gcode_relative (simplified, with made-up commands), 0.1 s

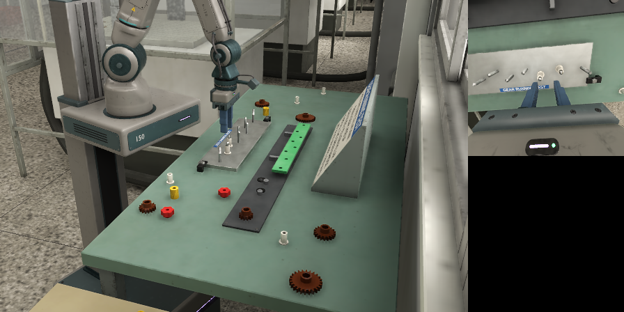R 358 113 85, 0 0 -100, 30 -95 0, 32. Base. Camera 1183 -957 632, -54 72 -43, 80 60 0

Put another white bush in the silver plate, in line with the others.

G91 G1 X1.1 Y-24.5 Z0.6 A0.0 B0.0 C0.0 S36.8
